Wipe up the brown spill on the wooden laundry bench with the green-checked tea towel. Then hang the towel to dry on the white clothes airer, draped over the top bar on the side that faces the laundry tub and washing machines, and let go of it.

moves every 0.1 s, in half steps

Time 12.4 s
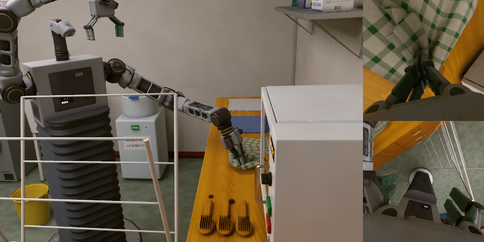C519 R423530606500600501419500441112e327503607 L562680619539588474577453458003e480629715

L458508479
L446506459499502502500
L450506443
L466506431
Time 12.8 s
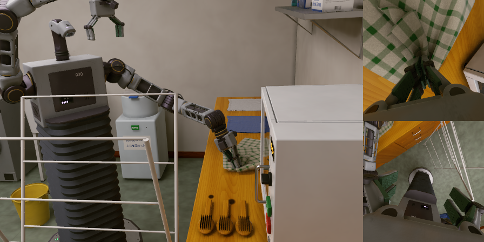C519 R423530606500600500419500441112e327503607 L555680612539588473577453457003e479631713

L482506426
L501506427
L518506432
L538506451
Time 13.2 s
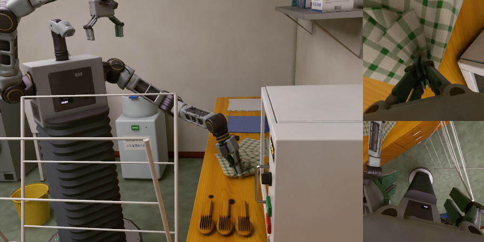C519 R423530606500600500419500441112e327503607 L556680597538589474578454457003e478630698

L554506474
L558504507
L554504535
L535504558
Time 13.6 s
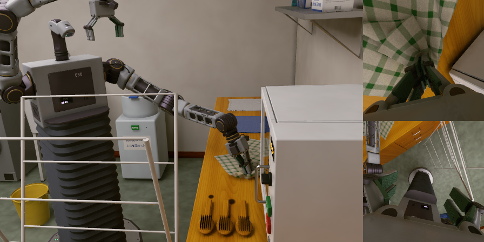C519 R423530605500600501419500441112e327503607 L567680598538589473578454457002e479626690

L512504570
L484504568
L459504553
L442504527
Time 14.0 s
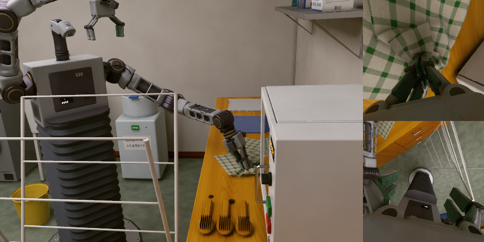C519 R423530606500600501419500441112e327503607 L563680610539588472577453457003e480629705

L434504497
L437504467
L450506445
L464506433
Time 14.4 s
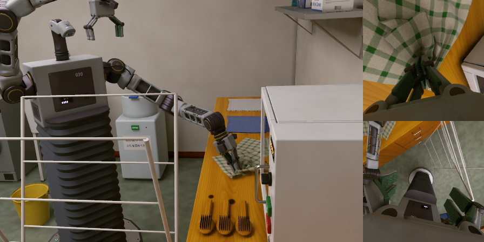C519 R423530606500600501419500441112e327503607 L553680603539588473577453457003e478632706

L476506428
L492506429
L510504432
L532504449
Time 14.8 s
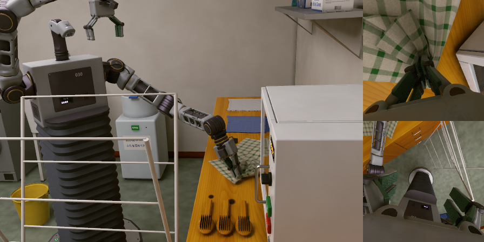C519 R423530606500600500419500441112e327503607 L553680590538588474577454457003e476630692

L552506474
L558504507
L559504534
L542504554
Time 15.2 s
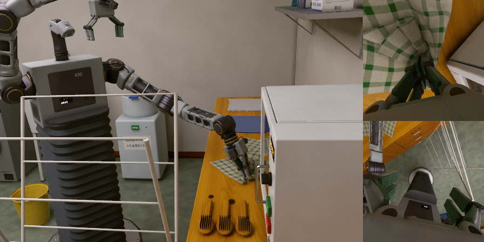C519 R423530605500600501419500441112e327503607 L564680591538589473578454457002e477625684

L521504569
L490504568
L463504554
L447504524
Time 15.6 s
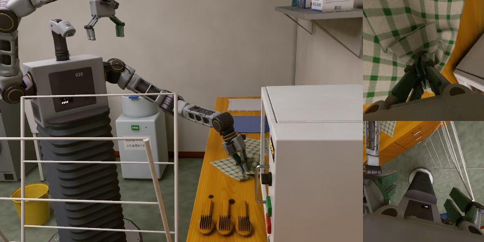C519 R423530606500600501419500441112e327503607 L562680602539588473577453457003e479629698

L441504487
L446504457
L453504440
L468506432
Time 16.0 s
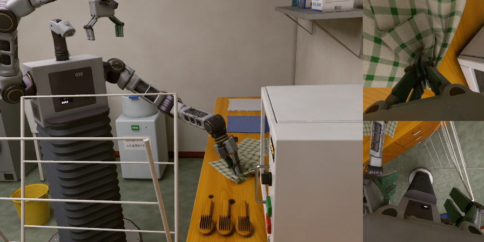C519 R423530606500600501419500441112e327503607 L553680594539588473577453457003e477631697

L482506428
L489506426
L489504424
L490504422
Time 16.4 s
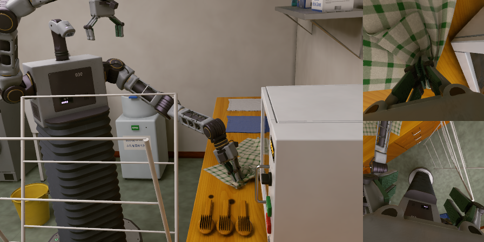C519 R423530606500600500419500441112e327503607 L551680580538588474578453457003e474628682

L489504424
L490504443
L492504471
hold
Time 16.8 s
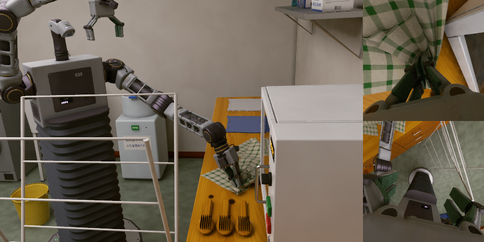C519 R423530606500600501419500441112e327503607 L550680570539588474578454457003e471622669

hold
hold
R469498493 L495460494
R440498484 L493414488
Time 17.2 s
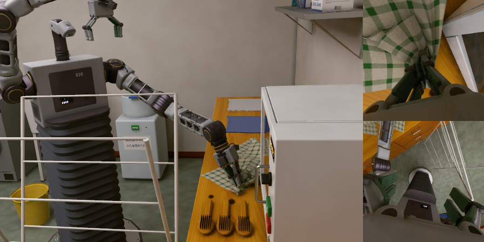C519 R420530605499600500419500441112e325503606 L550676569538588473578454457002e471622669

R421496478 L493378483
R418494482e439504461 L489378488498504499500
R423494485 L488378498498506499500
R429496485 L488382507497510497500
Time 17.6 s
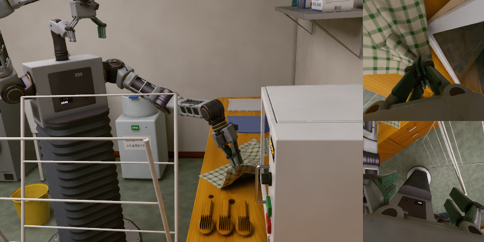C519 R404530601500600501419501441112e309502600 L548652568538588471576453455002e475616670

R432498484 L483386514495512496500
R430498483e447520459 L479388521493516496500
R425496484 L475386522490518497500
R424496482 L474388524490518497500
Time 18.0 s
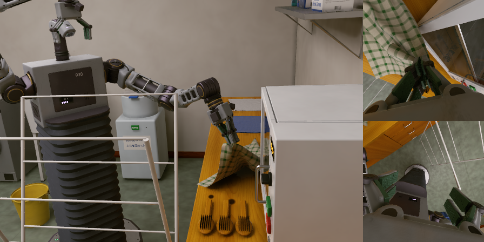C519 R390530598500600501419500441112e297505593 L544629572537585462569448450002e479615678

R424496482 L474386524493518496500
R430498483 L474388526493518496500
R455498489 L474386524493518496500
R482498497 L474388524491518495500
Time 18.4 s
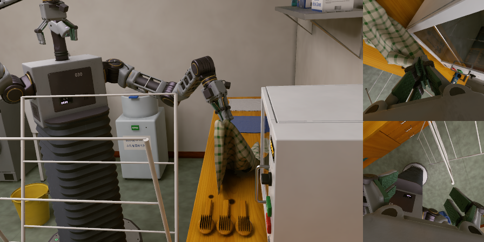C519 R379530595500600501419501441112e285509590 L539607577534582453560443444002e483612683

L472388523491518495500
L469392526493520496500
L463388526491520495500
L457392525491520495500
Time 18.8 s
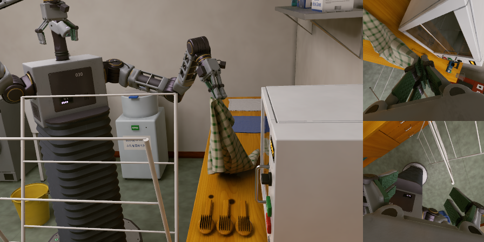C519 R379530595499600501419500441112e286509590 L532586582530577444550437441002e486606686

L447394524491520495500
L441400524491520495500
L435404522491522495500
L429410523491522495500
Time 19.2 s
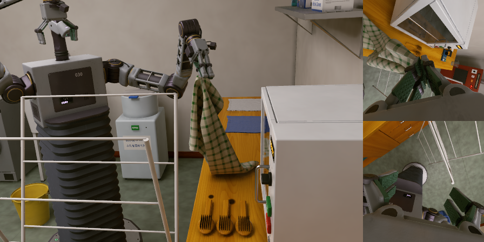C519 R379530595499600501419500441112e286509590 L522568586525573437540433438002e487602686

L422414523490522497500
L416418523490522497500
L410424521491522495500
L406430520491522495500e505478504
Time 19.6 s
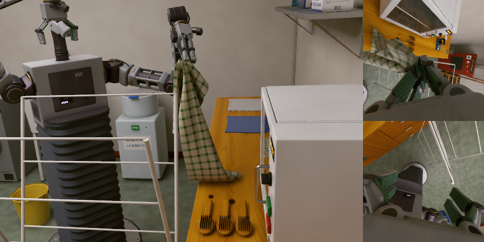C519 R379530595499600501419500441112e286509590 L503551592516567428527427437002e488598685

L401438518491520495500e510470516
L400444520491520495500e513466527
L394448519490520497500e507476512
L392452520490522497500e500484494
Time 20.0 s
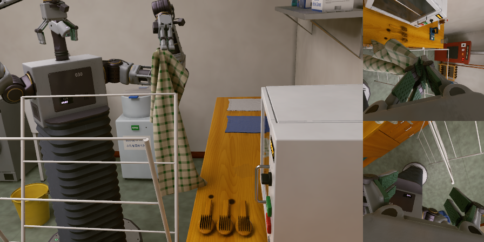C519 R379530595499600501419500441112e286509590 L483540596508562422516422439002e490592689

L390456517490520497500e501482496
L391458515491520495500e502474499
L391458515491520495500e499474489
L389458517492520498500
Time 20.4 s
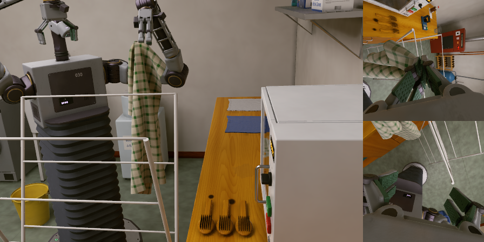C519 R379530595499600501419500441112e286509590 L461533599500557418505418443002e490587688

L389460517492520498500
L389460517491520495500
L389460517491520495500
L397462517492520498500
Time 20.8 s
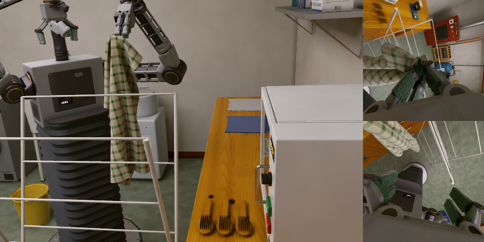C519 R379530595499600501419500441112e286509590 L439525603490553416495415448002e487581680

L434476512494512498500
L475488505
hold
L501498502
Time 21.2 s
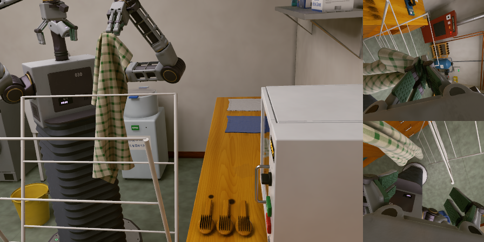C519 R379530595499600501419500441112e286509590 L433523603487551415492414449002e486579677

hold
L497498503500502500500
R495496503
R494494505 L498496501
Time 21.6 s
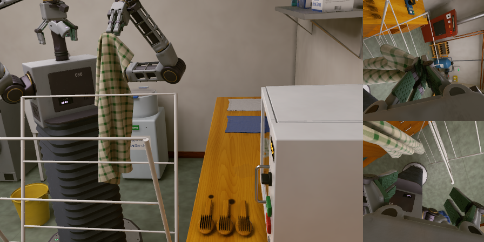C519 R379530595499600501419500441112e286509590 L433523604486551415492414449002e486579677

hold
hold
R498498501
hold
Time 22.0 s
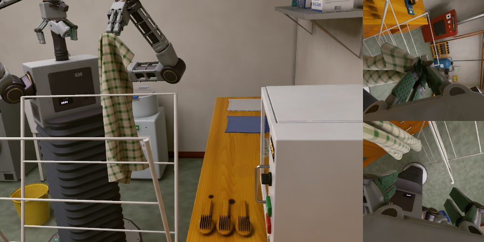C519 R379530595499600501419500441112e286509590 L433523603486551415492414449002e486579677

hold
hold
hold
hold
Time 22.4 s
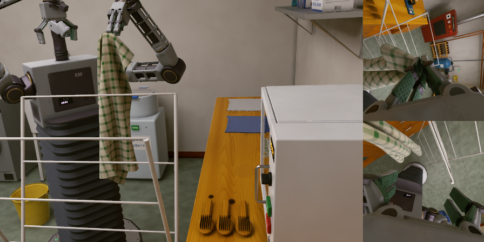C519 R379530595499600501419500441112e286509590 L433523603487551415492414449002e486579677

hold
hold
hold
hold
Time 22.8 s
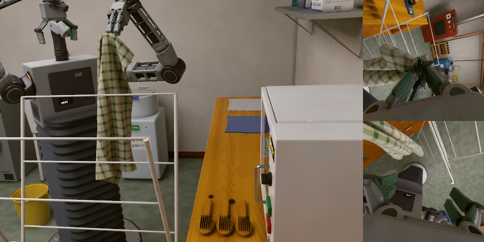C519 R379530595499600501419500441112e286509590 L433523603487551415492414449002e486579677

hold
hold
hold
hold
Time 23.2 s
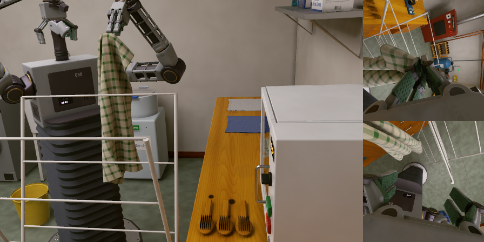C519 R379530595499600501419500441112e286509590 L433523603487551415492414449002e486579677

hold
hold
hold
hold
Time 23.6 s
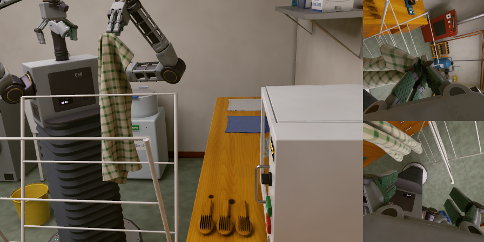C519 R379530595499600501419500441112e286509590 L433523603487551415492414449002e486579677

hold
hold
hold
hold
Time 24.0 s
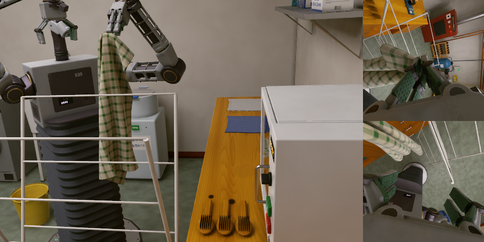C519 R379530595499600501419500441112e286509590 L433523603487551415492414449002e486579677

hold
hold
hold
hold
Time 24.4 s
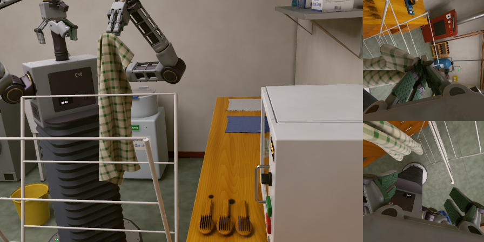C519 R379530595499600501419500441112e286509590 L433523603487551415492414449002e486579677

hold
hold
hold
hold
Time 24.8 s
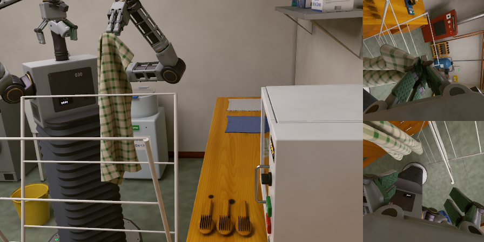C519 R379530595499600501419500441112e286509590 L433523603487551415492414449002e486579677

hold
hold
hold
hold
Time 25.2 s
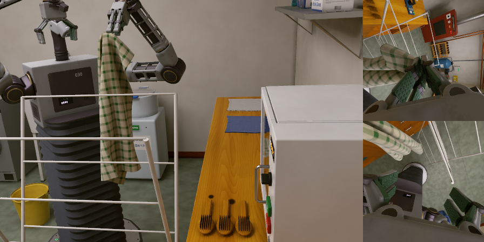C519 R379530595499600501419500441112e286509590 L433523603487551415492414449002e486579677

hold
hold
hold
hold
